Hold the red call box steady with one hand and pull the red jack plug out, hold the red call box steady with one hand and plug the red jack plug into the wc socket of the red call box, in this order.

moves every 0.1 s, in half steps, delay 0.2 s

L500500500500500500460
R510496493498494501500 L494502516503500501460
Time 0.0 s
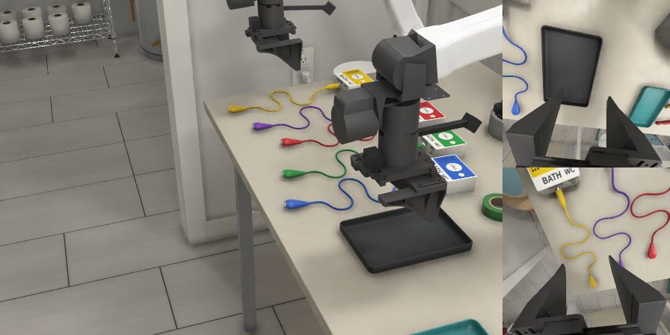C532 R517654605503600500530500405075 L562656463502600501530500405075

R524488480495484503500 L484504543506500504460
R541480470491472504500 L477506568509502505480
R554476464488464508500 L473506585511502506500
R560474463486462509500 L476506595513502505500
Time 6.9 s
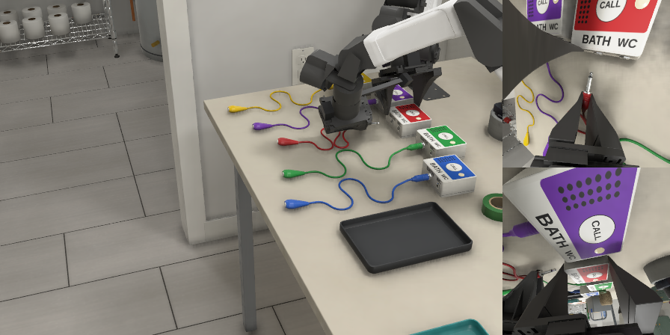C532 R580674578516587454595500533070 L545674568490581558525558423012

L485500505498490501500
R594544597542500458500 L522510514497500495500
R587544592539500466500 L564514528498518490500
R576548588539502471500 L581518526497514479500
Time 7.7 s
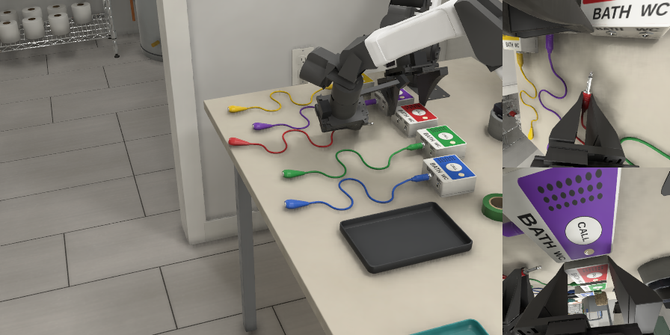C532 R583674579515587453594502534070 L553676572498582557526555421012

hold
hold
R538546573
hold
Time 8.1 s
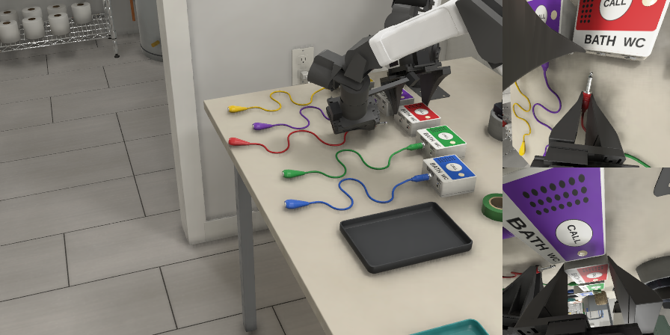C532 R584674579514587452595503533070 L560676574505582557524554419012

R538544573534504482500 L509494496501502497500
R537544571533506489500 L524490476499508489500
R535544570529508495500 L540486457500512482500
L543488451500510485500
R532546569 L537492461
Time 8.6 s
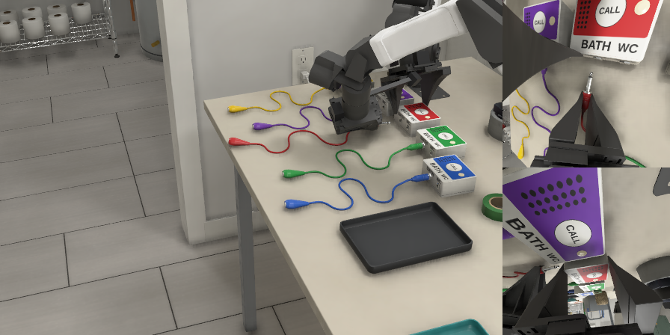C532 R584674579511587452595505530070 L563676571511582556524552418012

R531546567532500487500 L524494480
hold
hold
L505498496501500497500
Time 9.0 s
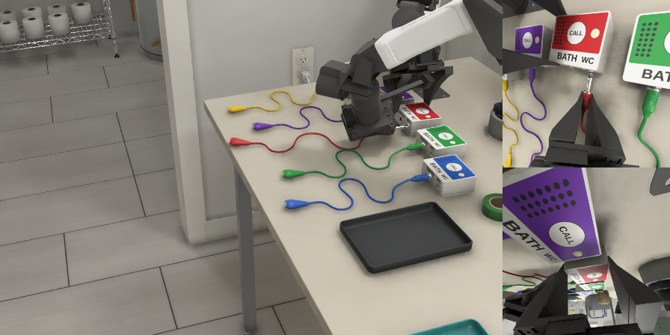C532 R584673579509587451596507529070 L568675565516582555524551418012

hold
hold
L502494499496500502500
L500492500494500505500
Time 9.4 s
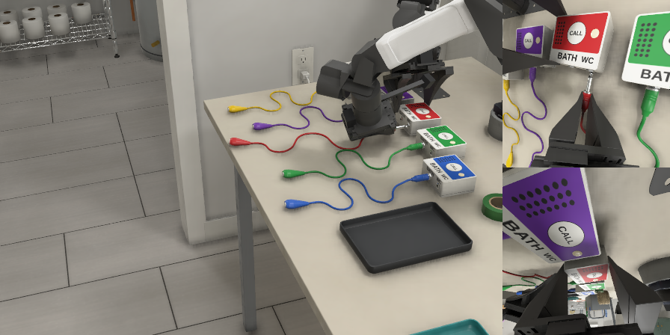C532 R584673579509587451596507529070 L568675565516582556524552418012

L504492503
L512492508
L519496509
L527498510
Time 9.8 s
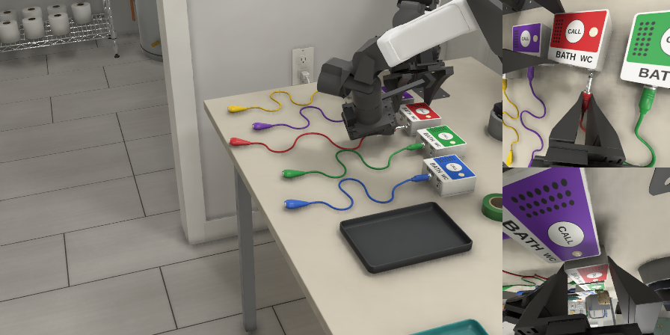C532 R584673579509587451596507529070 L569675565514583553523549416012

L526498508
hold
L513496499
hold
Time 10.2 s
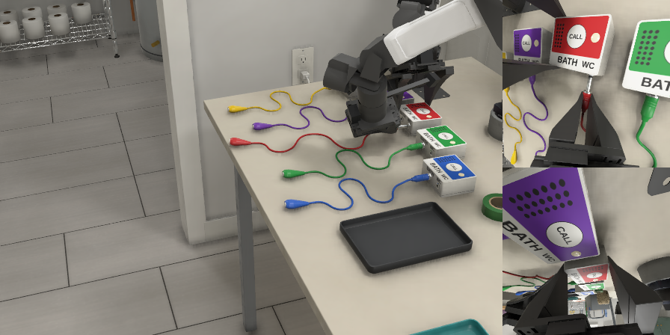C532 R585673579509587451596506529070 L571675567512584554522550416012

hold
L511496499
hold
R515542561528504494500 L529498500498502490500
R494536549523510502500 L560500501495504476500
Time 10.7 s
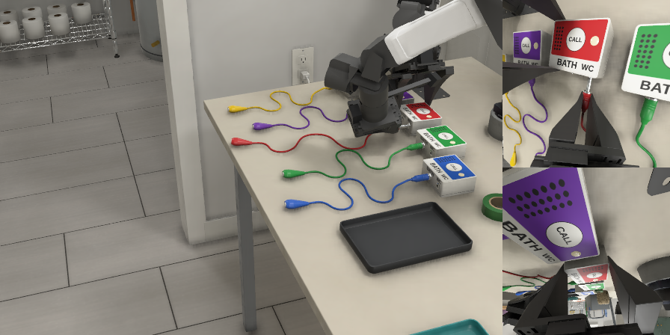C532 R585673579509587451596506529070 L571675567512584553522550416012

R481536544522514510500 L589502501494510468500
R470538545522518514500 L614502502495520465500
R455536541521522521500 L635500501493522457500
R439530535517524527500 L644500497488514446500
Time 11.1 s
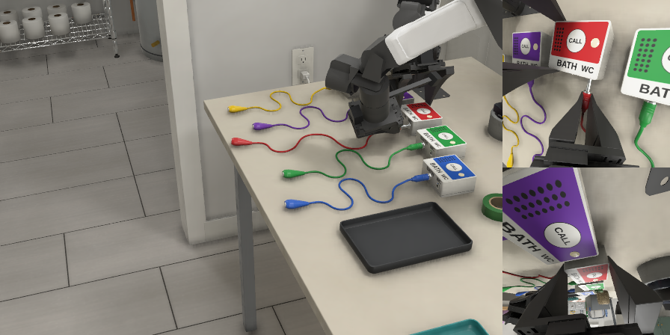C532 R584673580508587451596506527070 L573675567515583553524549416012

R425524528514528535500 L651496492486514441500
R416520524513530538500 L665494489487524440500
R410518520512532541500 L669492490487524440500
R408518521510532541500 L664490488483514435500
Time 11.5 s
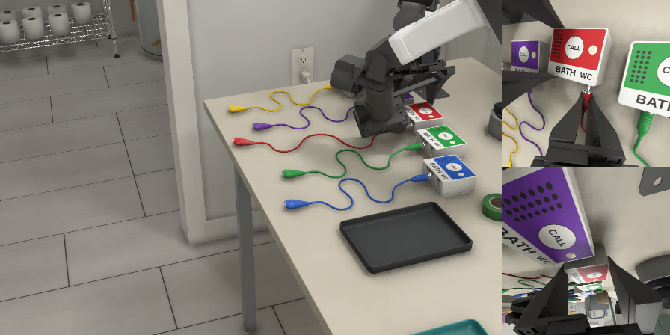C532 R585674580509587452596505527070 L577675568517583553522549416012

L654492486482512438500
L653490484489524443500
R410518520 L651490483
R413520521512530541500 L644490482485514439500
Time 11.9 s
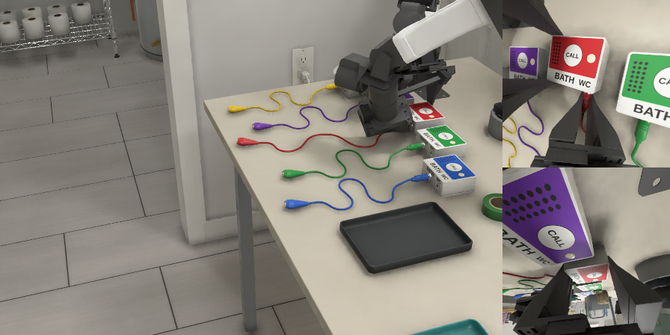C532 R585674580509587452596504527070 L579675569518583552522548415012

R424524527516526534500 L627492483485510445500
R442530536519522526500 L603494485490510456500
R461534545522516519500 L577496486495510469500
R483542554526508508500 L547496487498506481500
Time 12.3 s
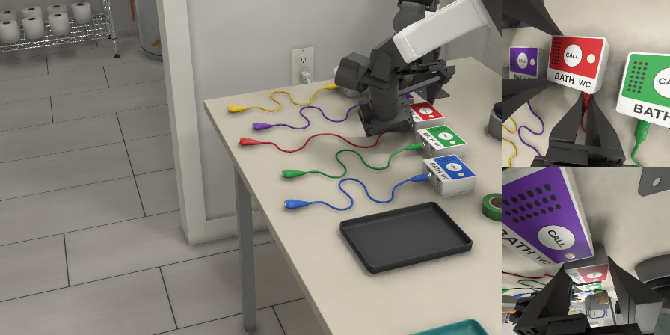C532 R585674580510587452596504527070 L579675569517584552523548415012

R496542557528504503500 L521494488500502491500
R499540555527502501500 L502494490504500498500
R506538555526500499500 L482492491504496505500
R511536552525498497500 L465490492505494511500
R511528539519498498500 L466490494
R508510518509498500500 L483492497504498505500
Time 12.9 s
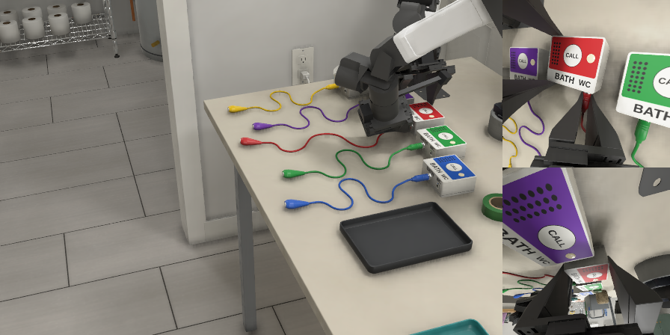C532 R586674580512586451596503528070 L577675568515584552523548416012

R507502510504496500500 L495492498504500503500
R507502510 L493492499
L491492500504498503500
hold
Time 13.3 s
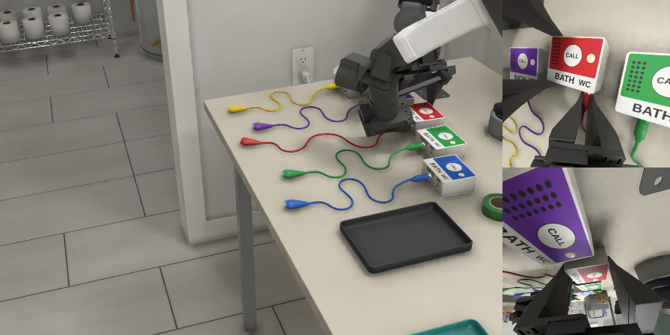C532 R586673579511586450596504529070 L577675568516584552523549416012

hold
R507502510504498500510 L491494500504498503510
L491494500504498503509
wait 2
R502498514 L493486494
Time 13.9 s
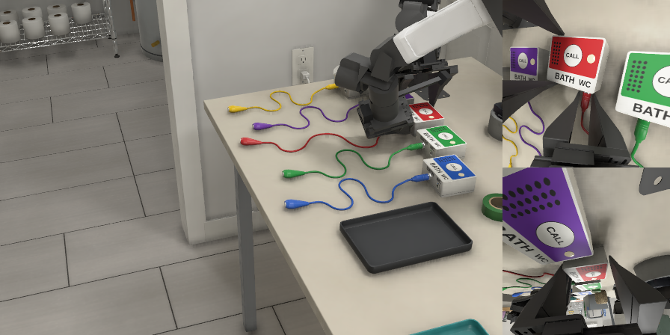C532 R586673579511586451595505530075 L577675568515584553523549416021

R500490520 L491476491
R499474527 L491462486
R494456534 L492446484
R491440537 L491430480
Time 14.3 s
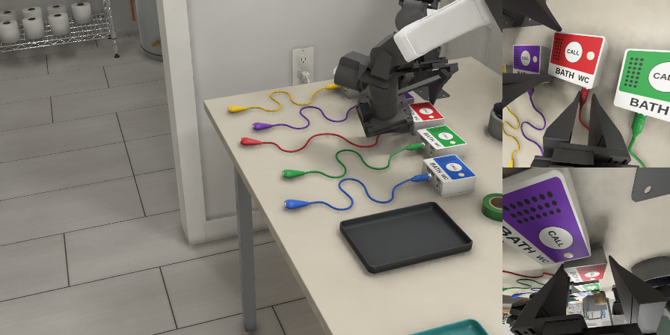C532 R586671582511587452595504530075 L576672566514583553523549416021

R490426540 L491414476
R491420542 L490408474
R490418540 L487408473
R493432532 L487420477
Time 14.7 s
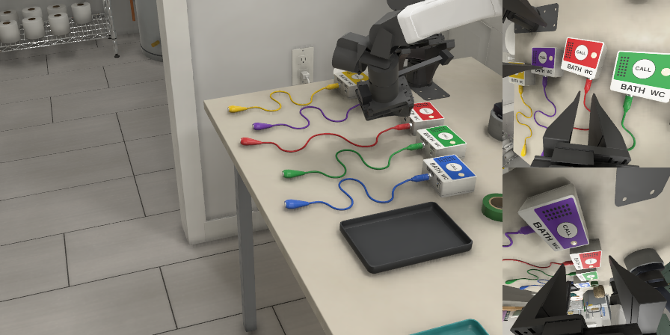C532 R584658590511587452595504530075 L574657561514583553523550416021

R496448524 L492438484
R498468514 L498458490
R499482507 L500476496
hold
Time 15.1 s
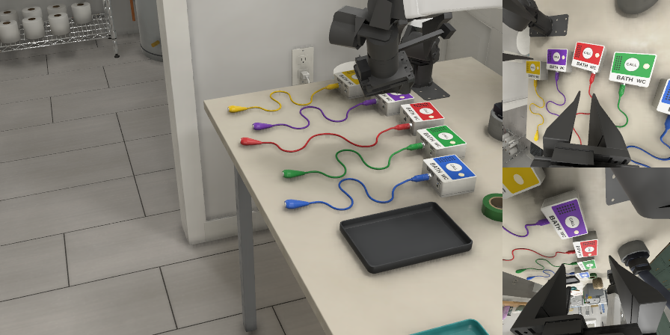C532 R583647595512587453595504530075 L573646558514583553523549416021

hold
hold
R471502485499510498472
R442506470501522497500
R418508457499530498500
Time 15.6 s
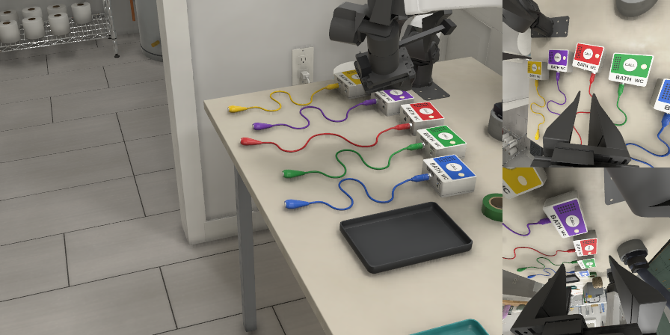C532 R581647595511587452596503528075 L573645558515583553523549416021

R411510451500536500500
R405512452502540499500
R406512455499540498500
R407512457499540498500
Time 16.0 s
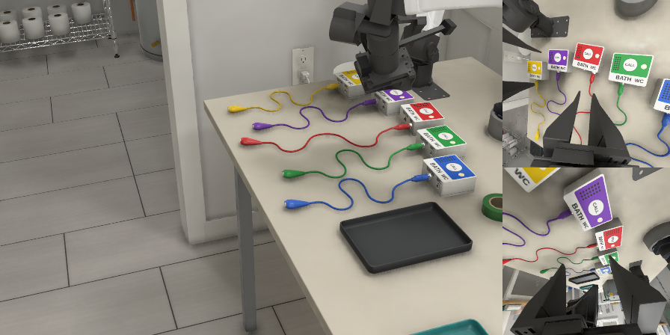C532 R567649587502587452600502508073 L573645558515583553523549416021

R413514459501540497500
R417512459502540499500
R418510461502540499500
R420510465502540499500
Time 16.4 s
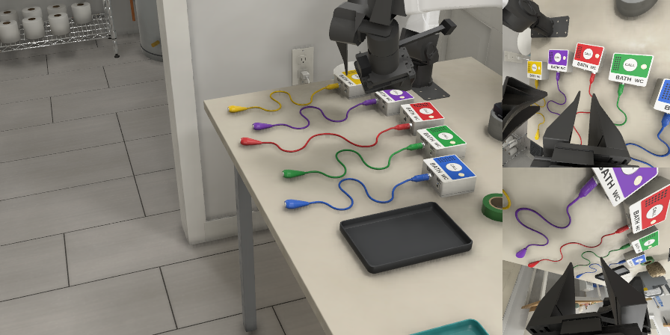C532 R547651577489588453598501478047 L573645558515583553523549416021

R423512467501540497500
R425514467501542497500
R428514463499540498500
R429516467500540500500
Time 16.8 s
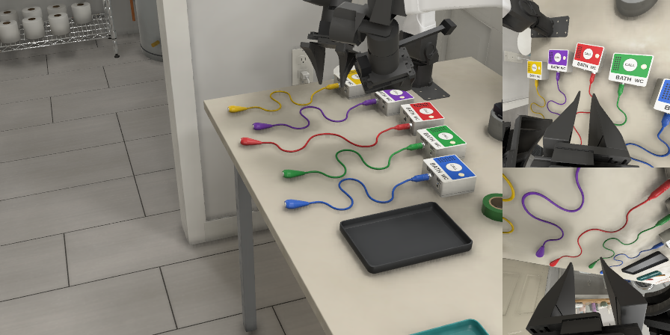C532 R532654571478588459588500452047 L573645558515583553523549416021

R434516471502540499500
R437514474501540497500
R440514475501540497500
R443516478501540497500
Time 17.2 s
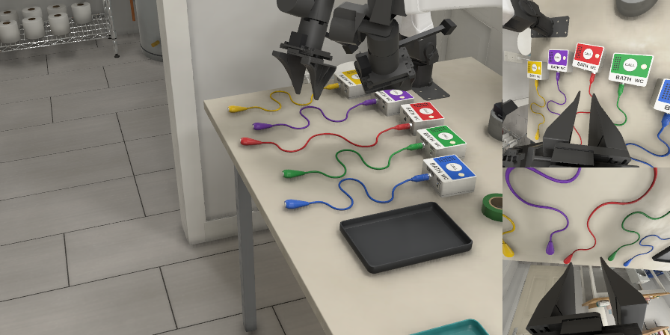C532 R521656565469589466574500433047 L573645558515583553523549416021

R448520478501540497500
R448524478501540497500
R449524480501540497500
R451524481501540497500
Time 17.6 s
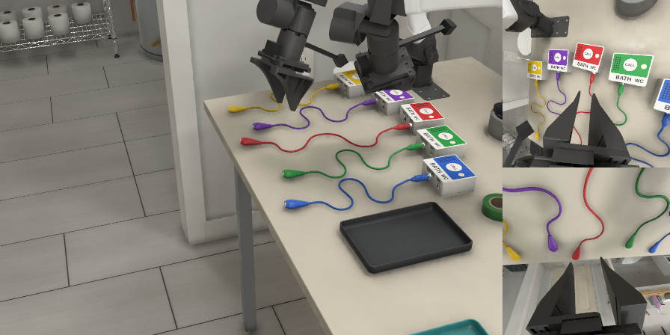C532 R509660559462589476550499414047 L573645558515583553523549416021

R455522484504540498500
R457520487504540498500
R455518492501540497500
R468516493501532497500
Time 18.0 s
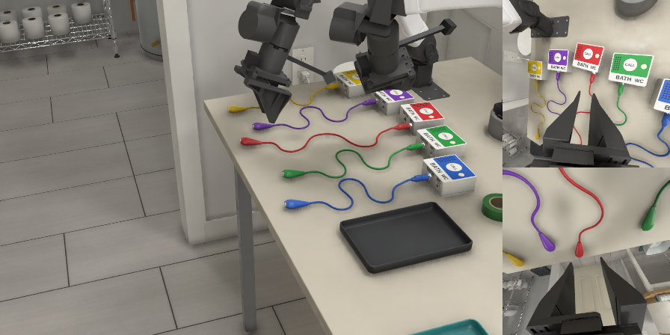C532 R499664556457590488525499403047 L573645558515583553523549416021

R480514496501524497500
R490510498
R496506500
R498504501502502499500
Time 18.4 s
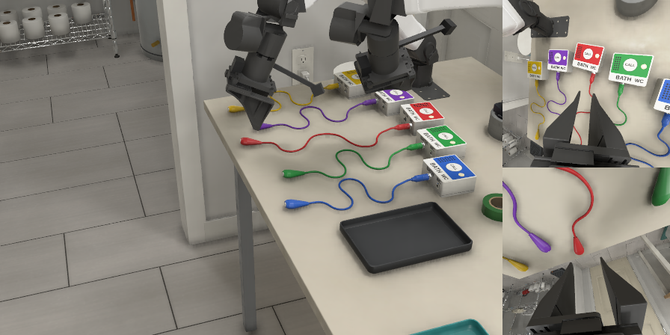C532 R495666555457590495509499400047 L573645558515583553523549416021

hold
hold
R486518513
R476534520
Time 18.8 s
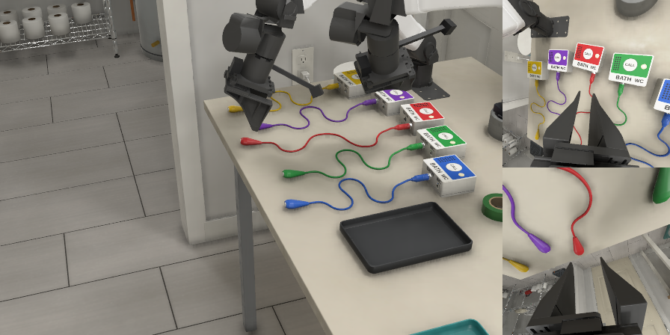C532 R495666554457590496508499400047 L573645558515583553523549416021

R473546523
R480548518
R487546510503500496500
R492542506
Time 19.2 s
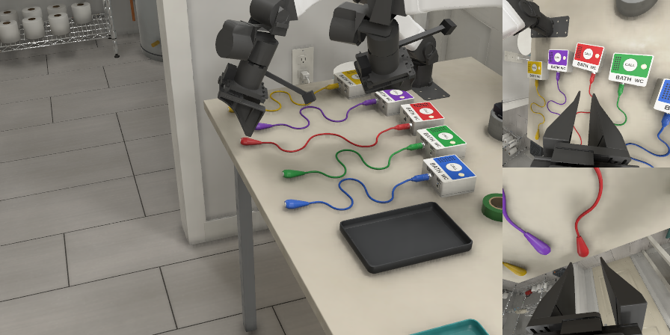C532 R490673558457590496507499400047 L573645558515583553523549416021

R495532503
R496522502500502500500
hold
hold
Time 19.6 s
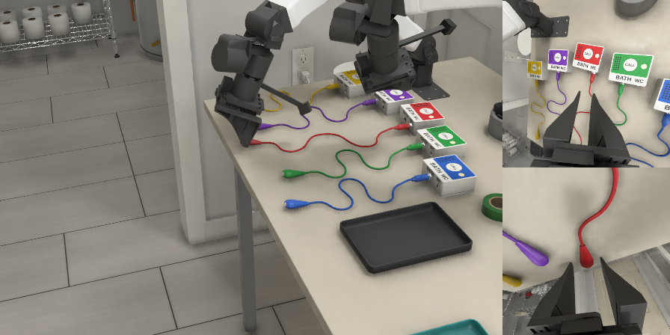C532 R489678558458591497507500400047 L573645558515583553523549416021

hold
R499508503502500499497
hold
R497506504500500500497
hold
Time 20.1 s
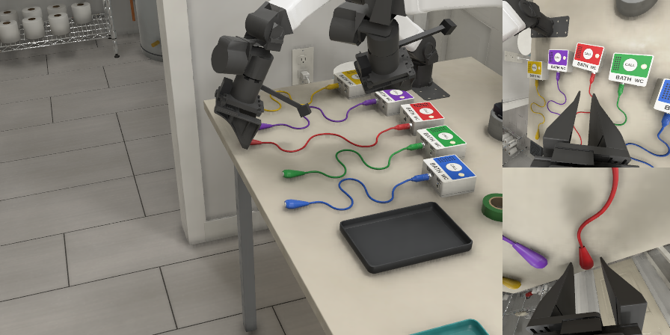C532 R489679558458591497507500400044 L573645558515583553523549416021

R498504501500500500497
hold
R500504500500500500497
hold
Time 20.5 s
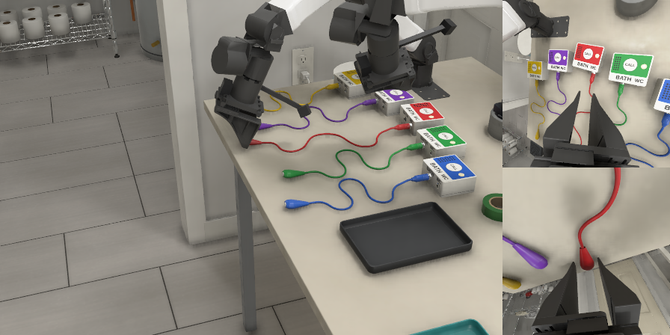C532 R489679558458591497507500400038 L573645558515583553523549416021

R497504504499500498497
hold
R500504500500500500497
hold
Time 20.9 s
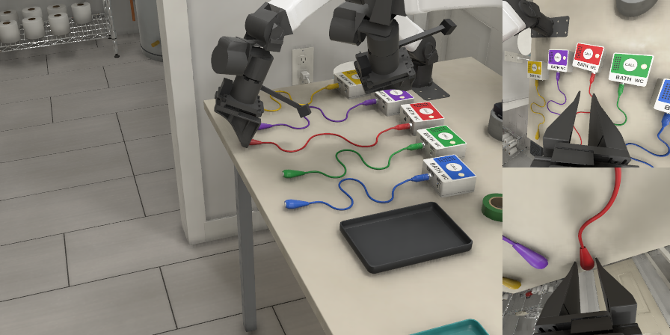C532 R489679558458591497507500400032 L573645558515583553523549416021

R497504504500502500497
hold
R500504500500500500497
R500504500
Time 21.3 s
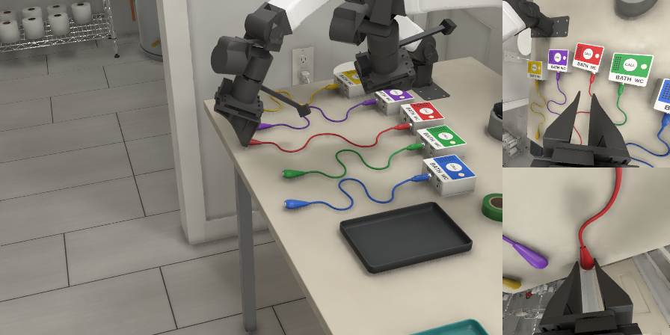C532 R489679559458591497507500400026 L573645558515583553523549416021

R500504500500500500497
hold
hold
hold
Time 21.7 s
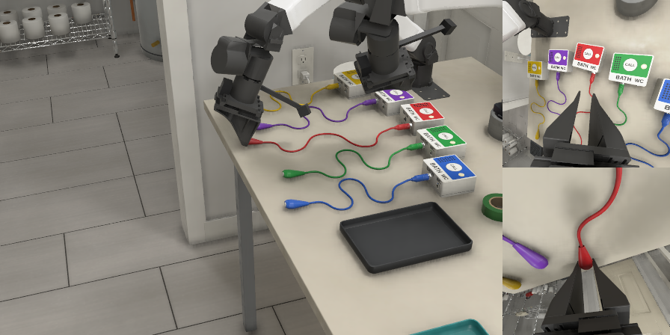C532 R489679558458591497507500400021 L573645558515583553523549416021

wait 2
R506492499500498500497
R515480500500496500496
R538476500500490500508
R559478494500482500500
R576486489500478500500
R576498487499478503500
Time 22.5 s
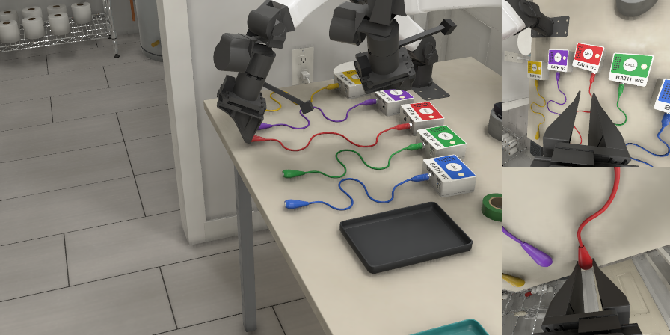C532 R494677559459591496511501401021 L573645558515583553523549416021

R564510490499482503500
R548516493498486501500
R524514495498492501500
R513510499
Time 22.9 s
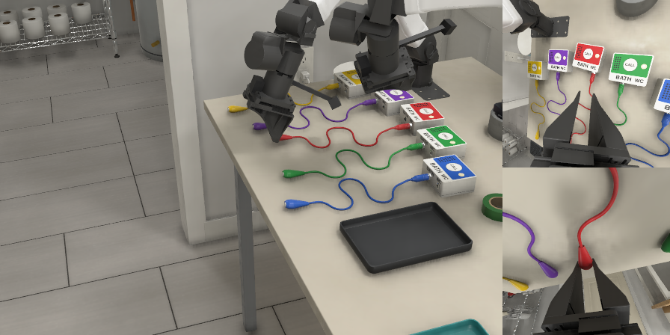C532 R508677557459591490525501403021 L573645558515583553523549416021

R506504499500498500500
hold
hold
R506504499500498500528
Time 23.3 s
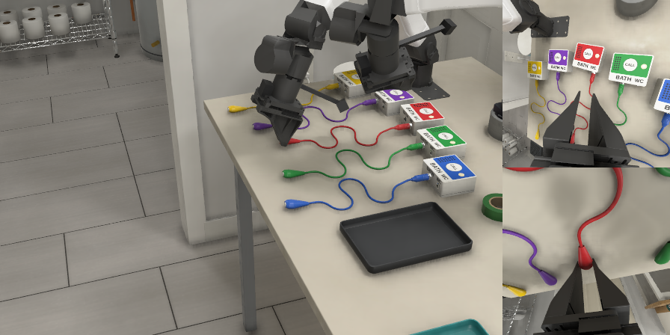C532 R509679556459591489527500404021 L573645558515583553523549416021

hold
R506504504
R504506509503500496500
R507504506
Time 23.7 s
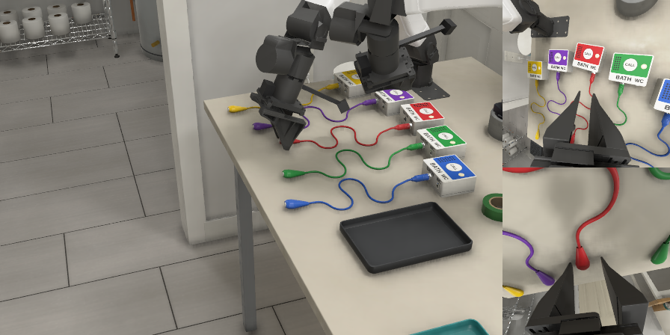C532 R509679555458590487528499404049 L573645558515583553523549416021

R507500506
R503492507
R503478505
R499456507
R496434511
R495420513
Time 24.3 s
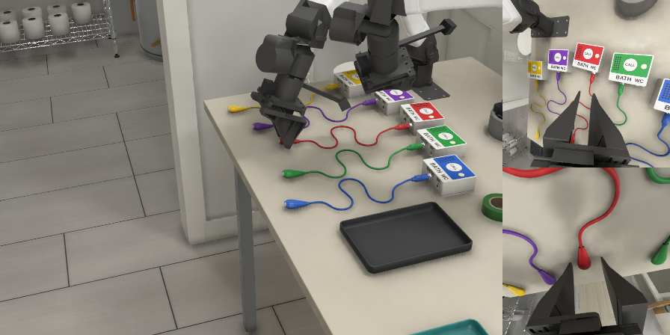C532 R510677556460591489528500404049 L573645558515583553523549416021

R496420515
R497432517
R497450517
R497468512
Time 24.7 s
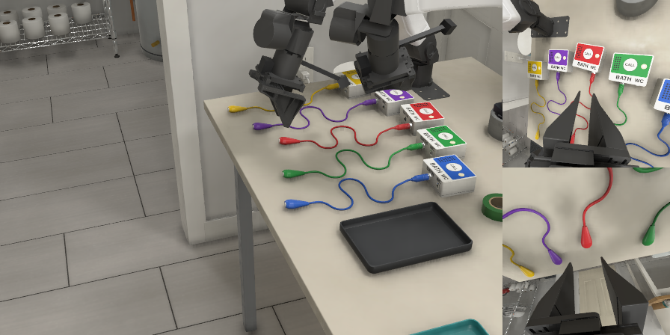C532 R509663559460591489528500404049 L573645558515583553523549416021

R498482505
hold
hold
hold
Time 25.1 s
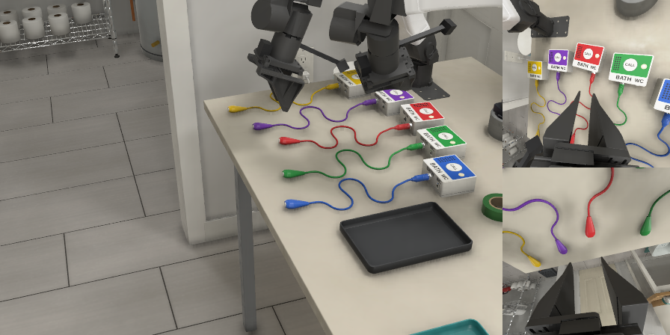C532 R509658561460591489528501404049 L573645558515583553523549416021

hold
hold
hold
hold
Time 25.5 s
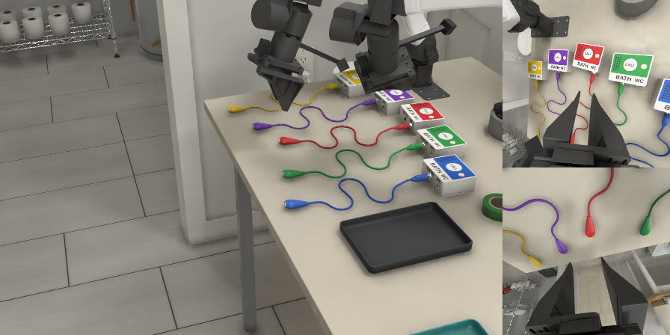C532 R509658561460591489528501404049 L573645558515583553523549416021

hold
hold
hold
hold
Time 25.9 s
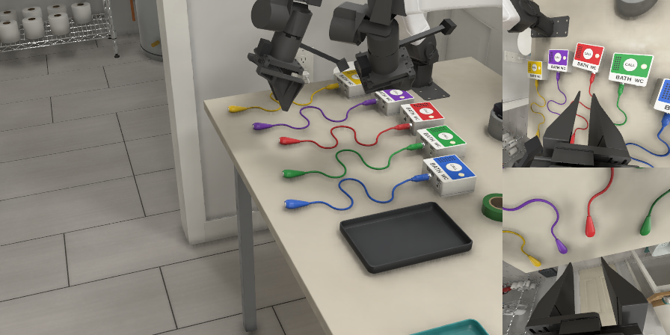C532 R509658561460591489528501404049 L573645558515583553523549416021

done
